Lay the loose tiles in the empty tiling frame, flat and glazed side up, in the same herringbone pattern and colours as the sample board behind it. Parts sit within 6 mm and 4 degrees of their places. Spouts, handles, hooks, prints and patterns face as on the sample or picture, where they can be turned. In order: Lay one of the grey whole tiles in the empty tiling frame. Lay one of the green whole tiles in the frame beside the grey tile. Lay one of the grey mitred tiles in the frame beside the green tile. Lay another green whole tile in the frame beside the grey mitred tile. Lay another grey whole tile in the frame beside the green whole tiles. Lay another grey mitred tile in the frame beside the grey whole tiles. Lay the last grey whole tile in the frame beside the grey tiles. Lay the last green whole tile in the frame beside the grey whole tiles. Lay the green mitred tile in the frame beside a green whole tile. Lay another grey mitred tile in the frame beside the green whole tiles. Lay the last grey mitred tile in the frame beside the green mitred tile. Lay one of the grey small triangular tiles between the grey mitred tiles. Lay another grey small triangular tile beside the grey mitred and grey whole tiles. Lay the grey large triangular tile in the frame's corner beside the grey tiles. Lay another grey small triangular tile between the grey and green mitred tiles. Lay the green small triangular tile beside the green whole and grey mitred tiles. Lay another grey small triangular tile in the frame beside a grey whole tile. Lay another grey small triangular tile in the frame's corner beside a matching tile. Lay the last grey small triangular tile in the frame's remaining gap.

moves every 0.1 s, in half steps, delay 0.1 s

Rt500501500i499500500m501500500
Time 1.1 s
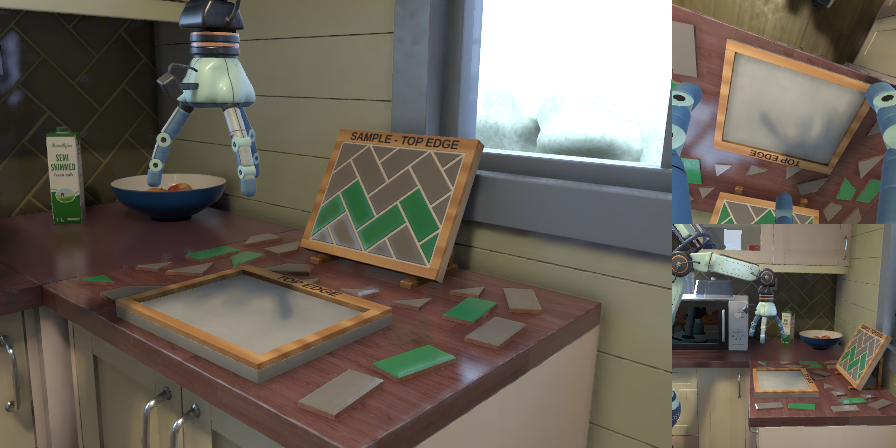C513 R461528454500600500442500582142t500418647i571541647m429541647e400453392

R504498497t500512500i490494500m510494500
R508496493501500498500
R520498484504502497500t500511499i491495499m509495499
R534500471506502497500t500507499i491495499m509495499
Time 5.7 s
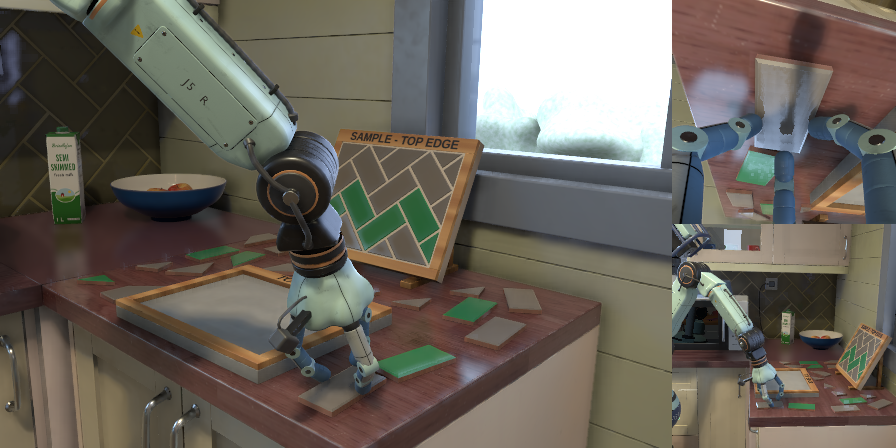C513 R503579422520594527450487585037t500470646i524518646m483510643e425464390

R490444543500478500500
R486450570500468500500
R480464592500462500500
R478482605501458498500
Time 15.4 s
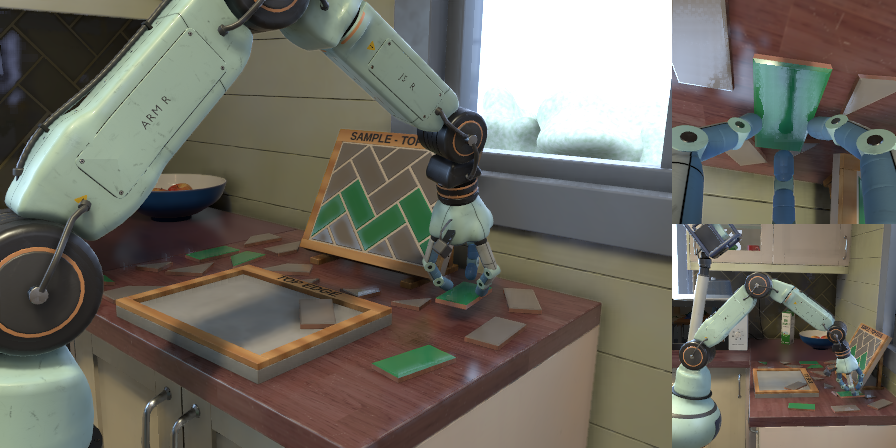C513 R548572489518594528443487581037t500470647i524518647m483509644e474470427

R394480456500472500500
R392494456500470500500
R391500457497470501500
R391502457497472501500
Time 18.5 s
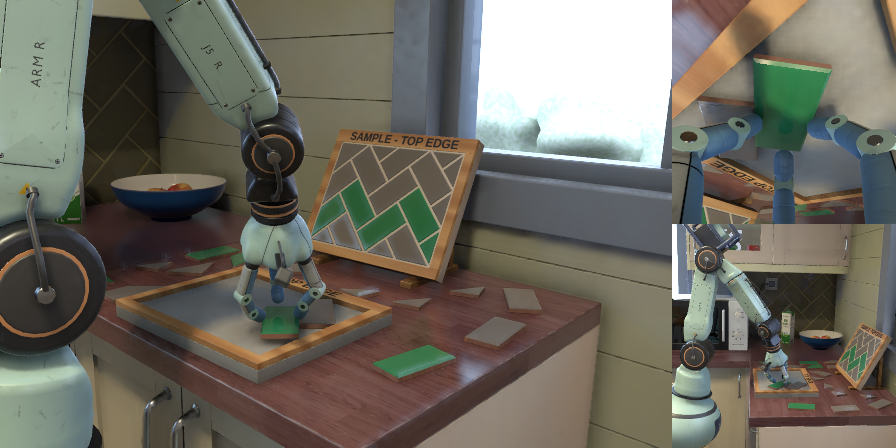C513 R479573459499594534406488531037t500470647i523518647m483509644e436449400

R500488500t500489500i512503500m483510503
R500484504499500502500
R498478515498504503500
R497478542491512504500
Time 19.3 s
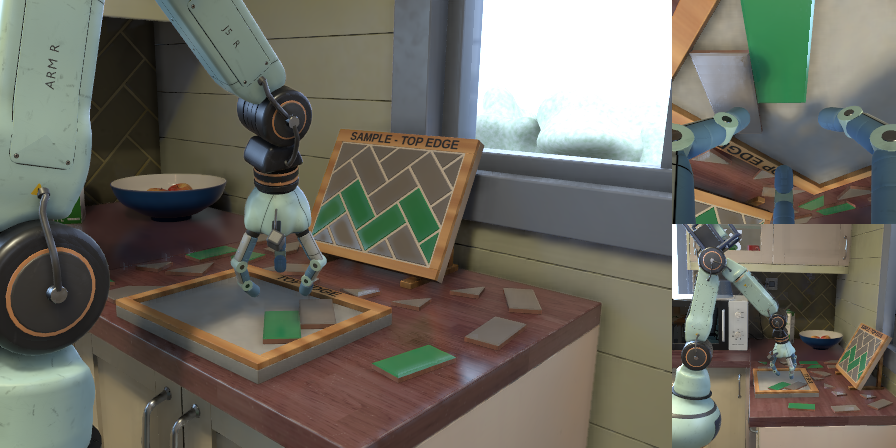C513 R478567473498597524412487545066t500459646i535521646m465520647e439450404

R495500616481536517500
R495500616481536517500
R494500618483536518500
R494500618485534519500
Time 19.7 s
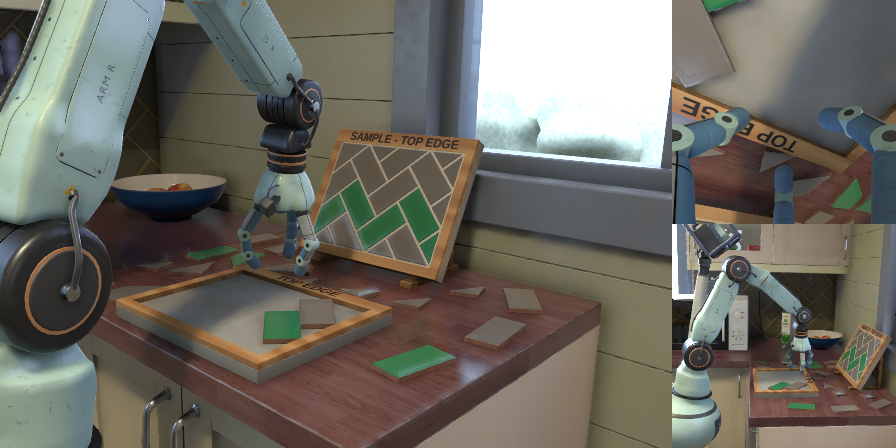C513 R476567498491599509428487568066t500459646i535521646m465520647e449458426

R495500616487534520500
R496502617488534521500
R495506614492534523500
R497520599493530521500
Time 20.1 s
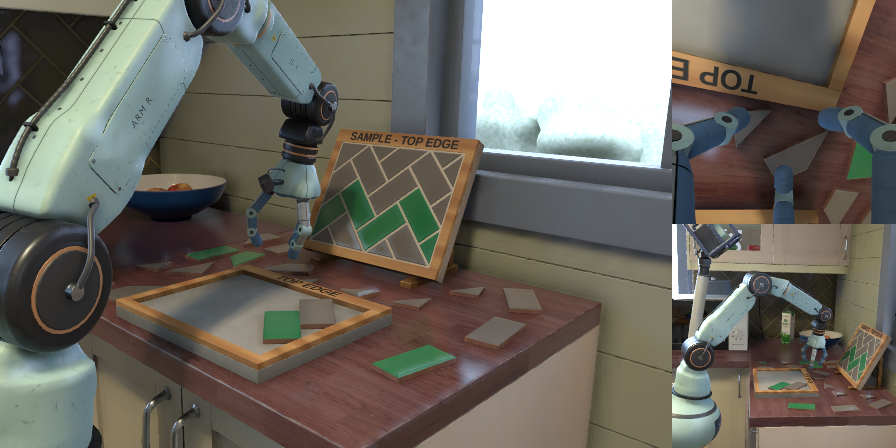C513 R474567523478598500449488585066t500459646i535521646m465520647e456473448

R499532580494526519500
R499532550498516512500
R501526523502508505500
R501514507
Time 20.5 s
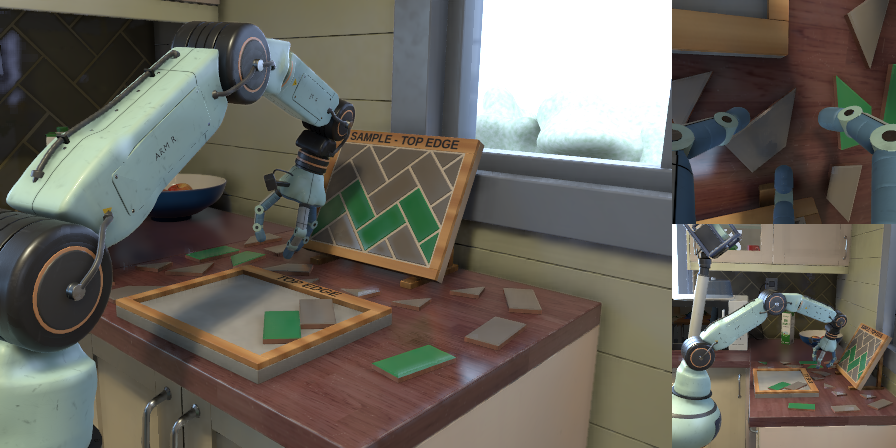C513 R472573540466594499467489594066t500459646i535521646m465520647e461492462

hold
hold
hold
R500506500
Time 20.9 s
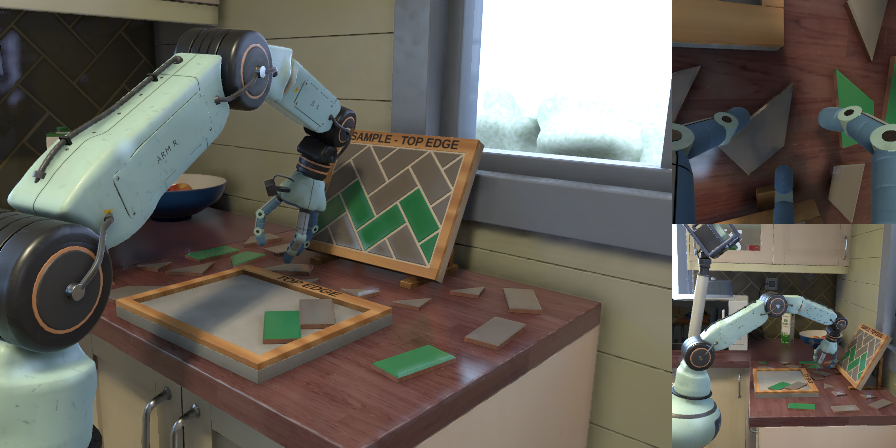C513 R473575541465594501469488594066t500459646i535521646m465520647e462493463

R500514500502498501500
R500520500
R500522500
R500518500
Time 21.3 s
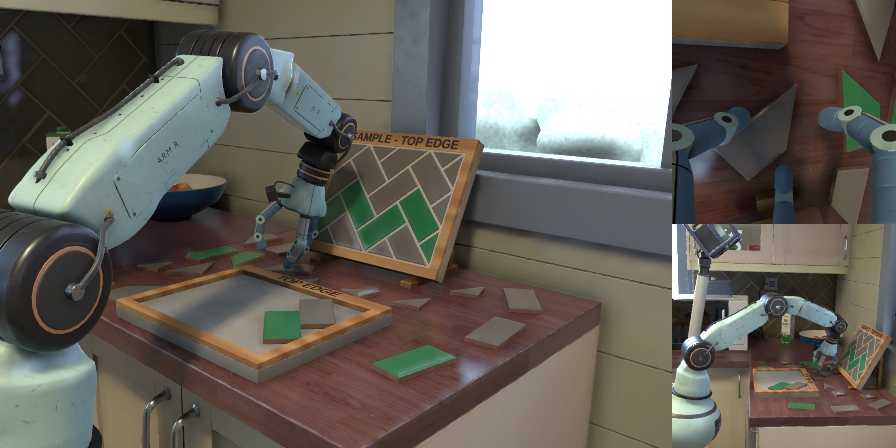C513 R472578541465594501468487594066t500459646i535521646m465520647e462494463

R500512500
hold
hold
hold
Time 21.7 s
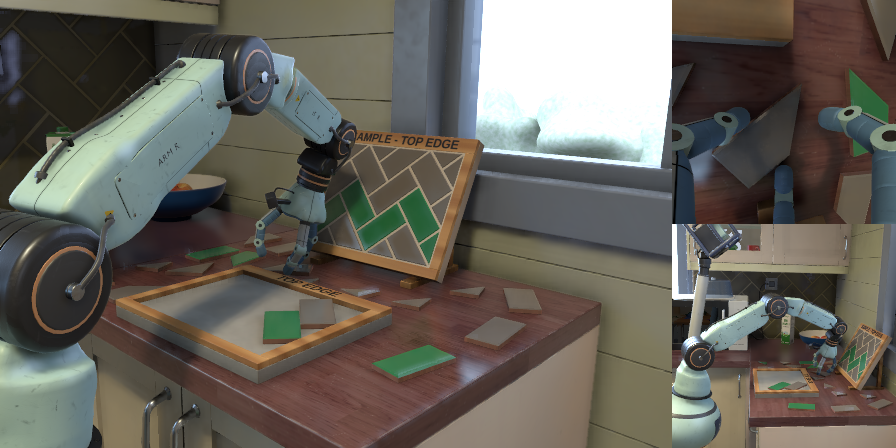C513 R472580541465594501468487594066t500459646i535521646m465520647e462495463

Rt500512500i490494500m511494500
hold
Rt500512500i490494500m511494500
Rt500502500i498498500m504498499
Rt500505498i495497498m507495497
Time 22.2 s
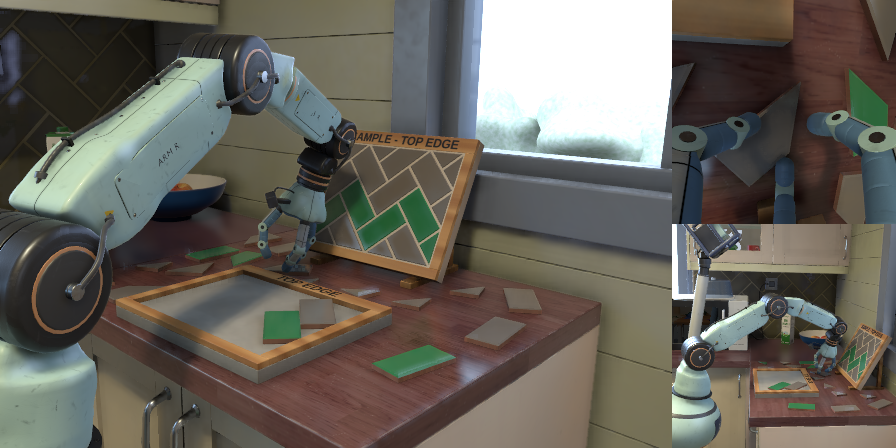C513 R473580541465594501468487594045t500469647i526515646m474516647e462495463

Rt500507497i493496497m509493496
R500494500
R501482498
R500460488501496498500
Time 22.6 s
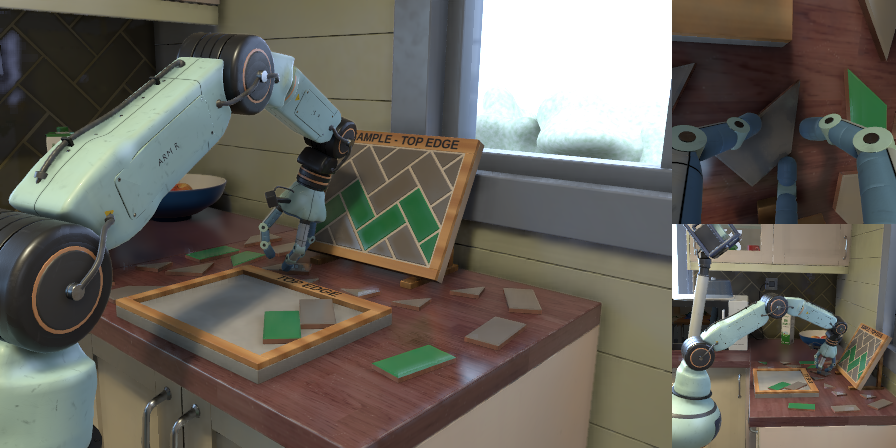C513 R472579541465594501468487594039t500470646i520512644m476518646e462494463

R497436473500488500500
R495434444500472500500
R494460409498454499500
R493482386498442499500
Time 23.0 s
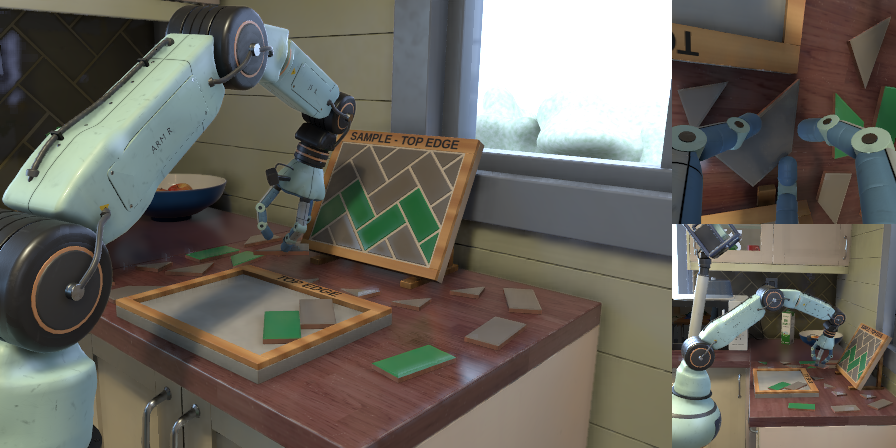C513 R472568532466594497454486588039t500470646i519511644m477518646e461486458

R490494380497438501500
R489500377497436501500
R490502375498438499500
R490500375498438499500
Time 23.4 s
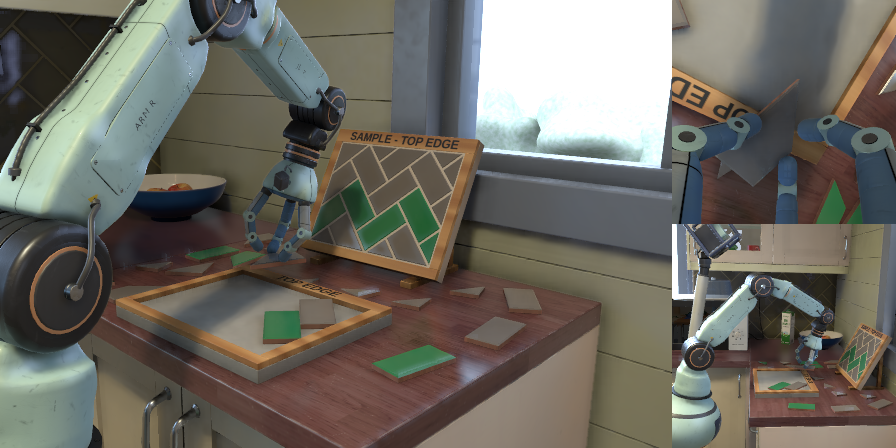C513 R470566506471594482420486559038t500470646i519511644m477518646e457472446

R489500377498438499500
R490500375497436498500
R490500375497436498500
R490500375498438499500
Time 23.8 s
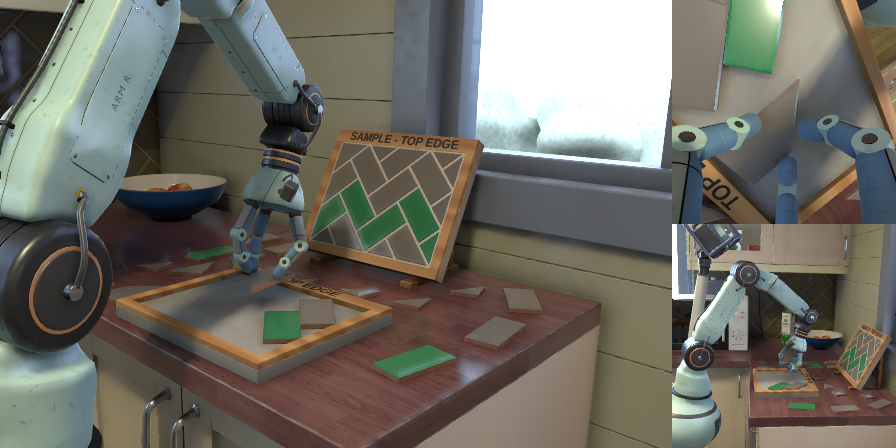C513 R469566479483594471402487517038t500470646i519511644m477518646e451461431

R490500375498438499500
R490500382498440499500
R489502393498446499500
R493506418498460499500
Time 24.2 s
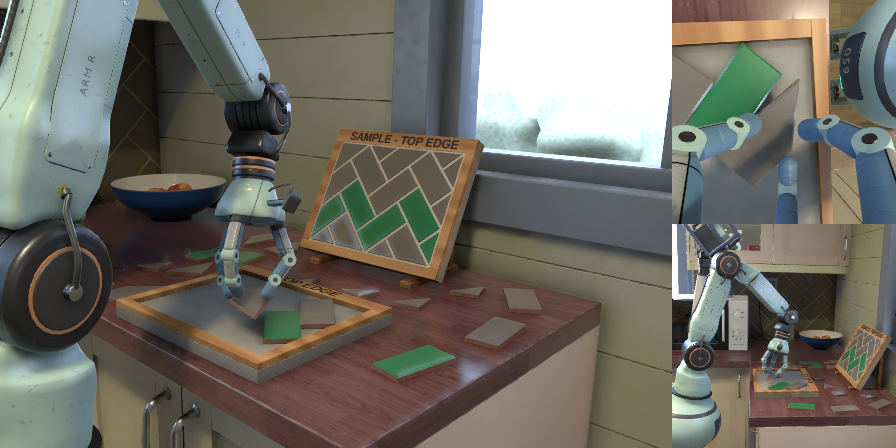C513 R468566453497594466404488474038t500470646i519511644m477518646e443452414

R496514454498476499500
R499516481498488499500
hold
R501502498
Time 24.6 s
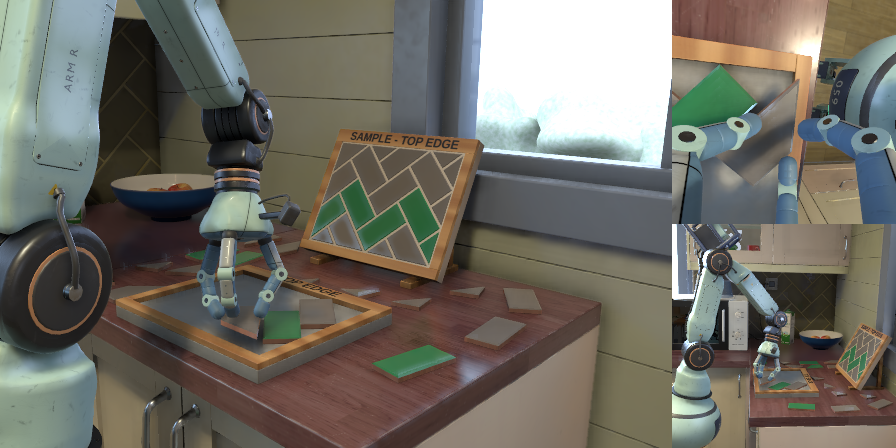C513 R467569444503594466410488459038t500470646i519511644m477518646e439450406

hold
hold
R499504497507502499500
R498510495514504499500
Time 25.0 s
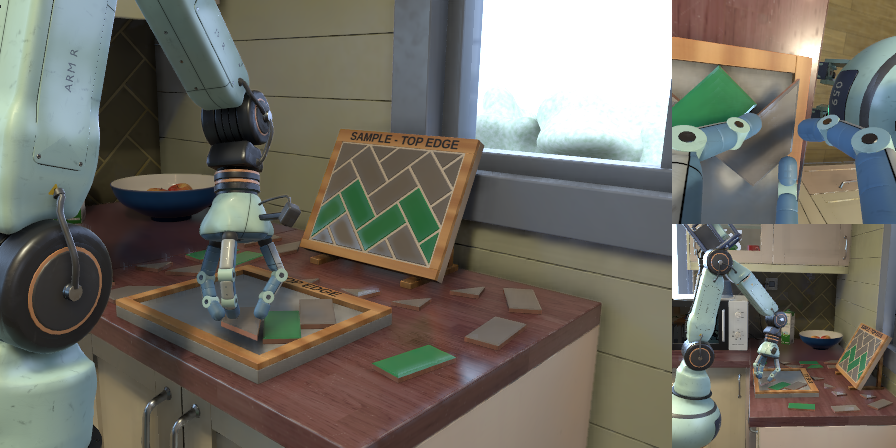C513 R467569444503594466410488459038t500470646i519511644m477518646e440450406

R498512495513504498500
R499512497507502499500
R500514500
R500514500
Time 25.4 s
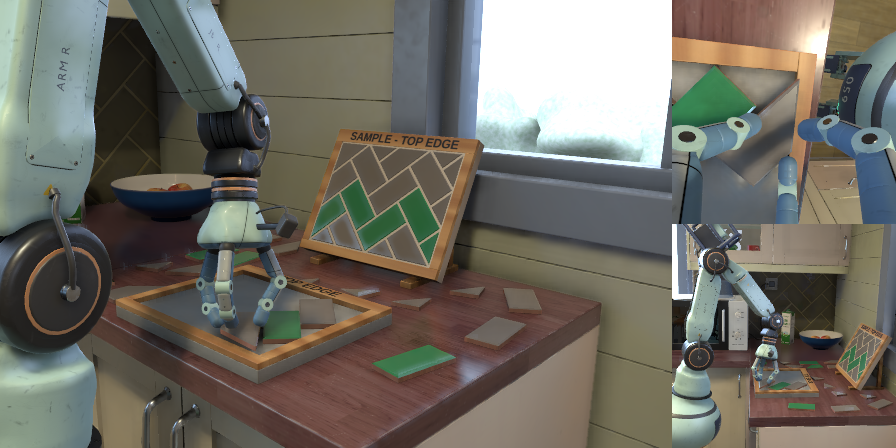C513 R467572443503596474409492460038t500470646i519511644m477518646e438449403

R501510494
R503504490
hold
hold
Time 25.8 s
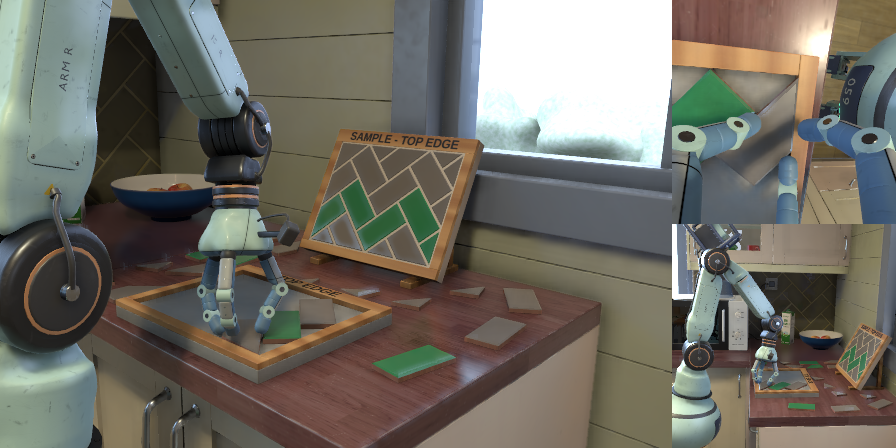C513 R467574442503596474409492460038t500469646i519511644m478518646e439450404

hold
R501498498t500506499i501501501m504494498
R501496498t500500499i507504502m498498499
R500494500t500493500i514508503m490502500
R500490500500502500500t500490500i515508502m487504500
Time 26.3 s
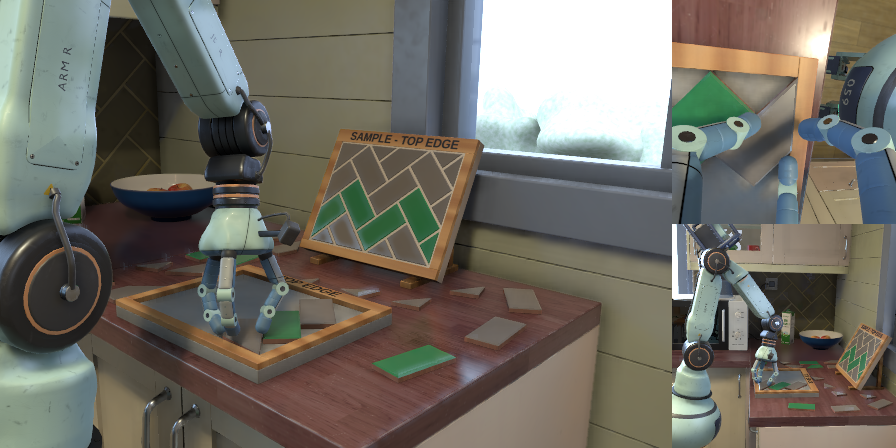C513 R468573442503596474409492460040t500469647i520512644m477517646e438449404

R503484499i511506501m488504501
R513478498500506500500m494502500
R539478496497518501500
R569482495497532501500
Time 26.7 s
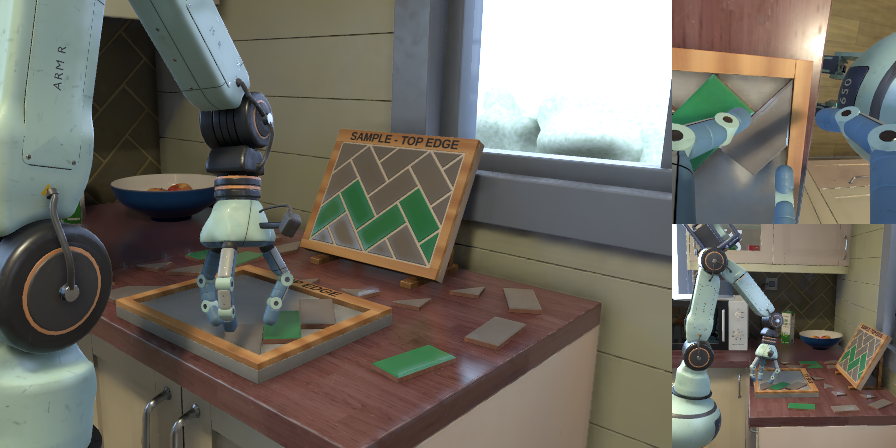C513 R469570441502596474408492462065t500459647i534520646m465520646e437449402

R593490493496542503500
R605498492495548502500
R609500490495552502500
R612500489495552502500
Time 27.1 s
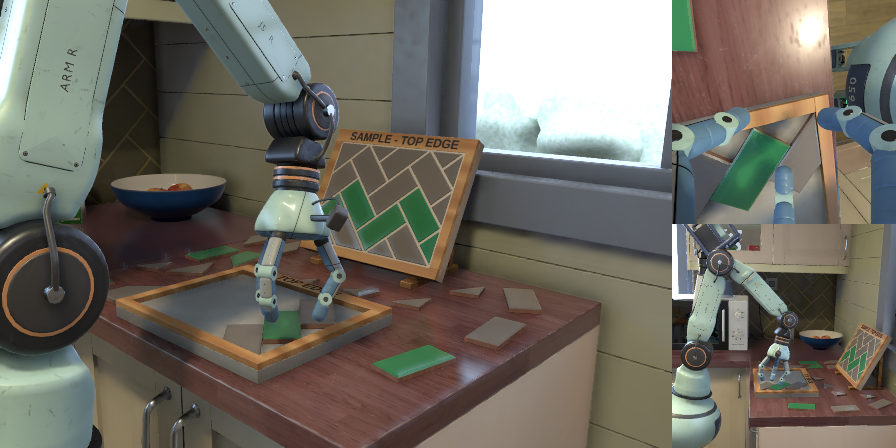C513 R486567440493596472401489490065t500459647i535520646m465520646e444451409

R612502489496550503500
R609506490496550503500
R594518491496546503500
R575530494497538501500
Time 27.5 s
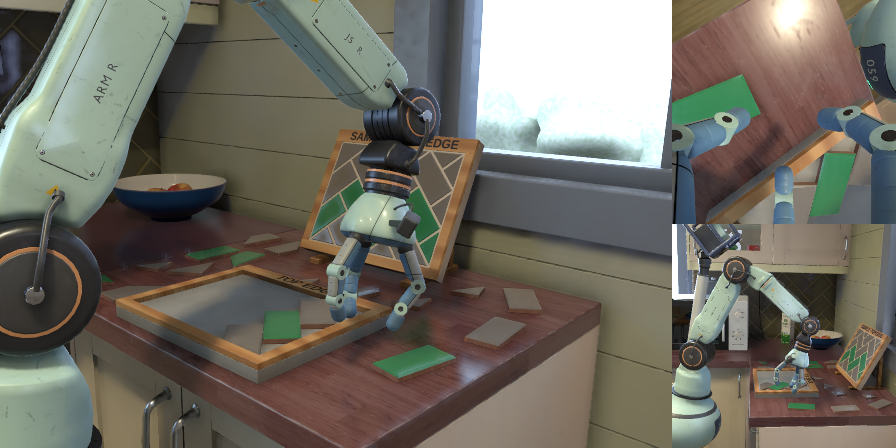C513 R510568438479594474405487529065t500459647i535520646m465520646e462459417

R546532496498522499500
R522526498500510500500
R504514500
hold
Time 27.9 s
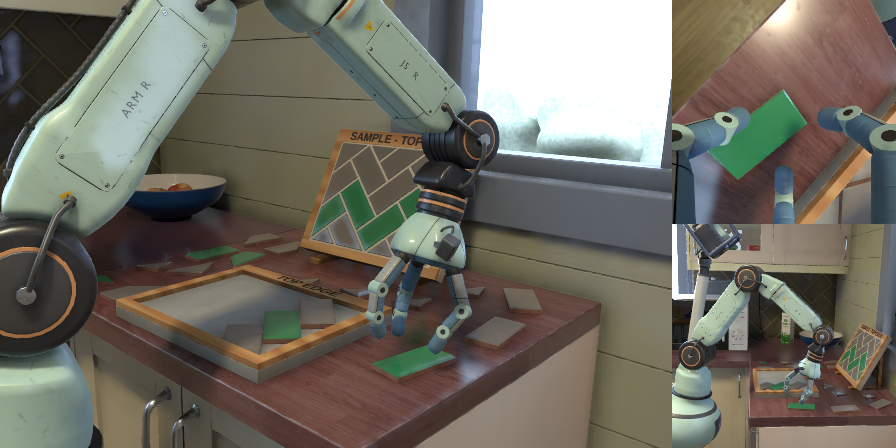C513 R521574437473594478413486547065t500459647i535520646m465520646e473465420

hold
hold
R500506500
R502514501
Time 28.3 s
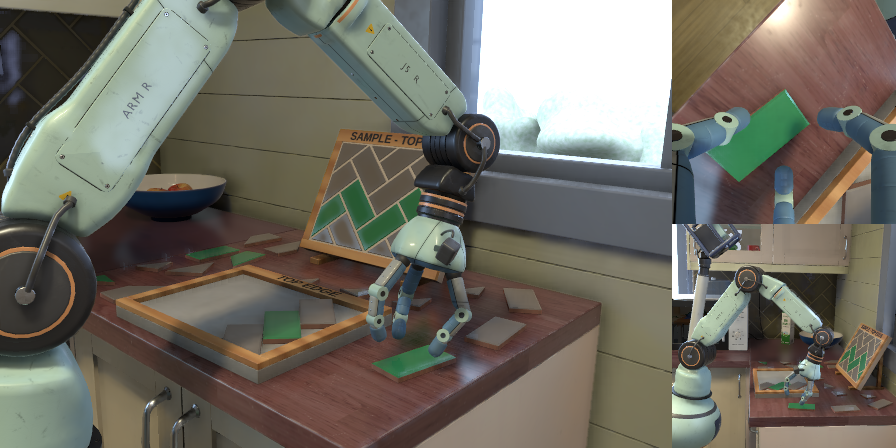C513 R521575437473594478413486547065t500459647i535520646m465520646e473466420

R502520501498500499500
R500522500
R500518500
R500512500
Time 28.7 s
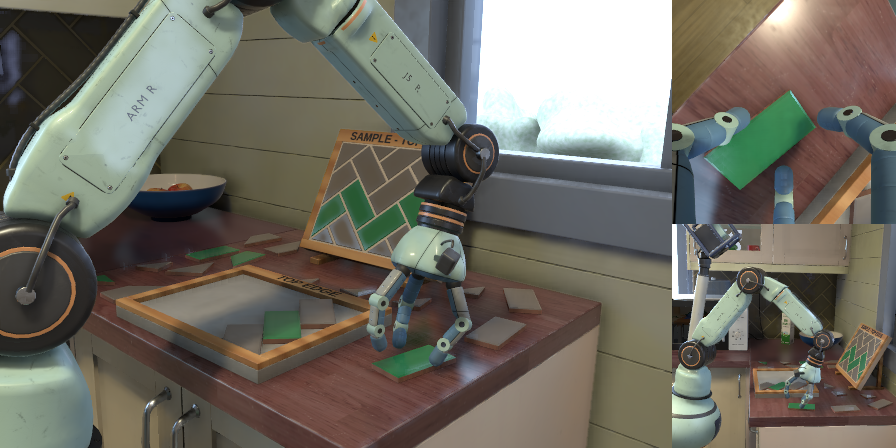C513 R521579438474594477413487547065t500459647i535520646m465520646e475467421

R500506500
hold
hold
Rt500506500i495497500m505497500
Rt500512500i490494500m510494500
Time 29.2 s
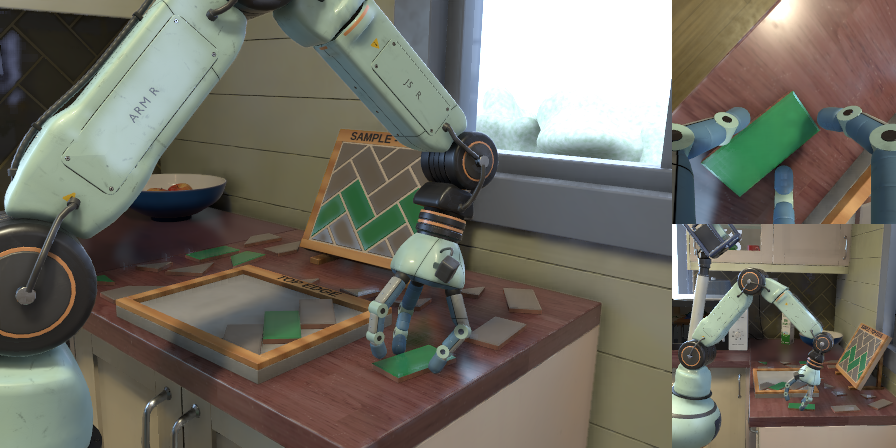C513 R521580438474594477413487547065t500459647i535520646m465520646e476468421

Rt500512500i490494500
Rt500504500i497498500m503498500
Rt500504499i495497499m505497499
Rt500508497i492495497m510494497
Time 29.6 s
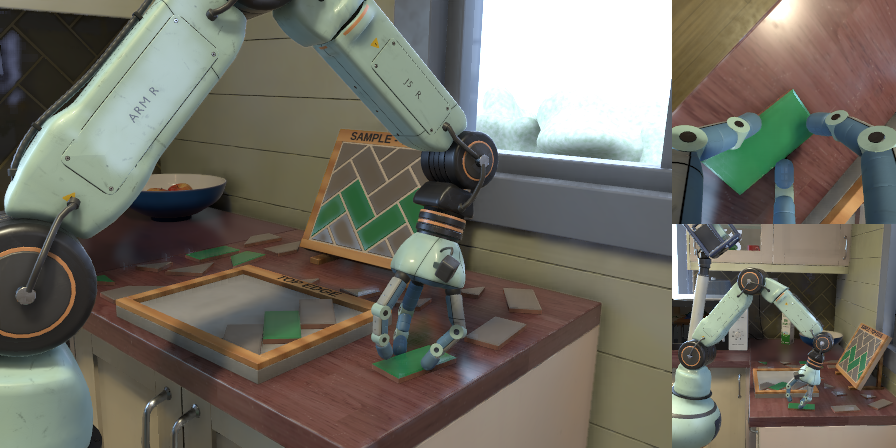C513 R521580438474594477413487547046t500469647i526515646m472516646e476468421

R500500500i491495497
R497488501t500508498
R492474502500502500500
R476454510500508500500
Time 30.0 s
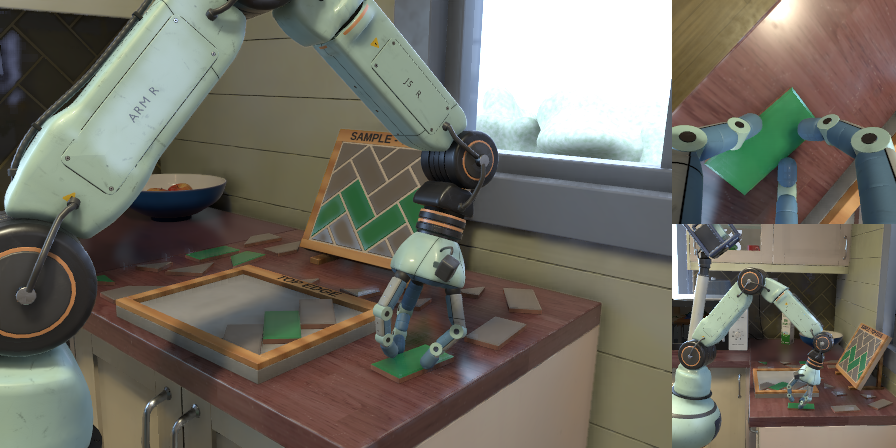C513 R521579438474594477413487547038t500470646i519511644m476518646e475467421

R455440518498516499500
R428448531497524498500
R404464540495530497500
R395482544495530497500
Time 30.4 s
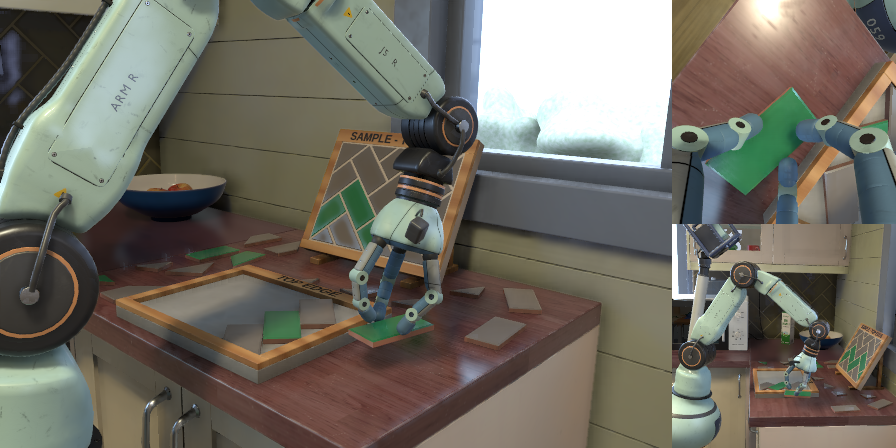C513 R512569442473594479418489557038t500471647i518510643m476518646e466461418

R389494546496532500500
R391500547496532500500
R391502547496530500500
R391500547496530500500
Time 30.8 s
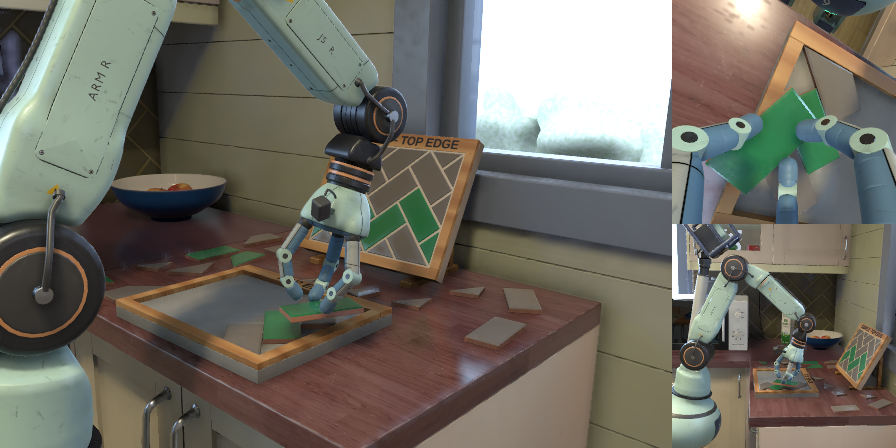C513 R488566451470594482433493574037t500471647i518510643m476518646e454455416

R392500545496532500500
R401502541497530501500
R416504535496524503500
R445510524499516502500
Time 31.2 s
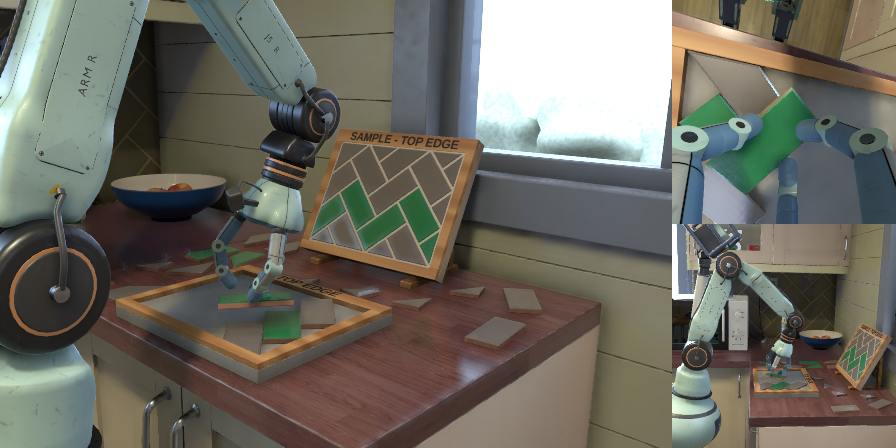C513 R465566460468594485451497587037t500471647i518510643m476519646e446453414

R469516515499510502500
R488512505
hold
hold
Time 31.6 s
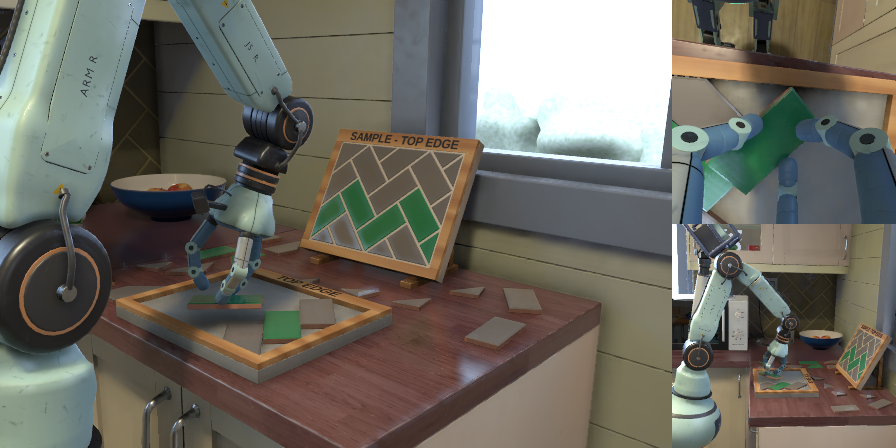C513 R457569464466593486459498591037t500471647i518510643m476519646e445453415

hold
R501504503
R501510503
R502516501
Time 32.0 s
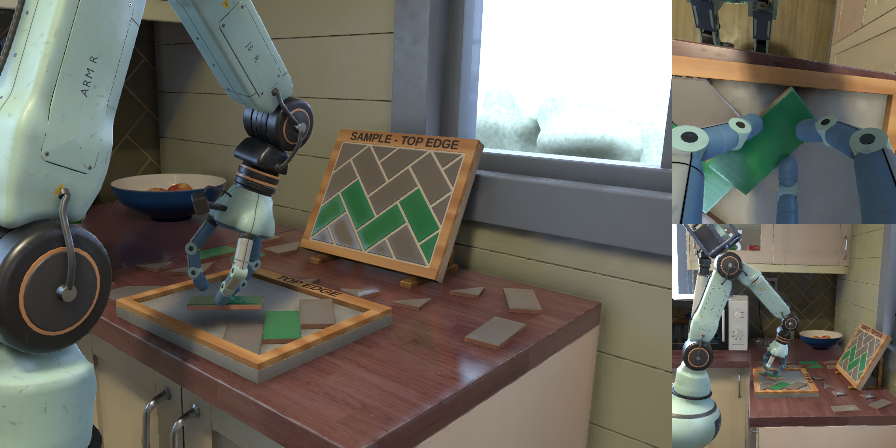C513 R457569464466593487459498591037t500471647i518510643m476519646e445453415

R500516500498500499500
R500516500
R500514500
R503510495501502498500
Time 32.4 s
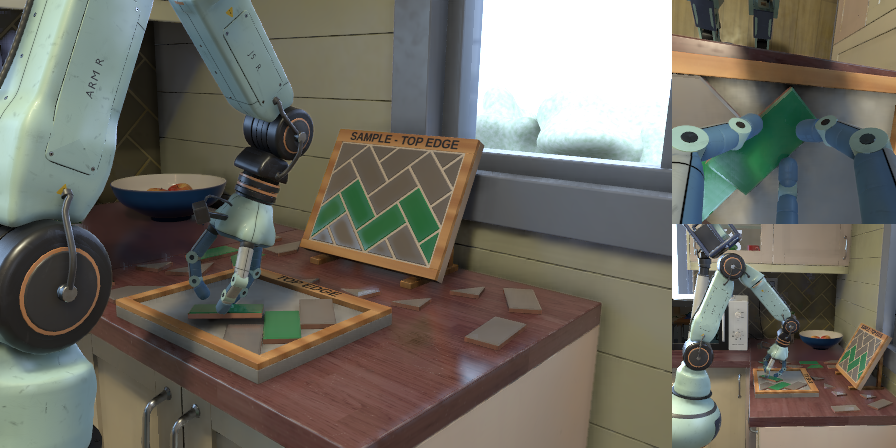C513 R457573464466593486459499591037t500471647i518510643m476519646e447454417

R505506491
hold
hold
R502498501
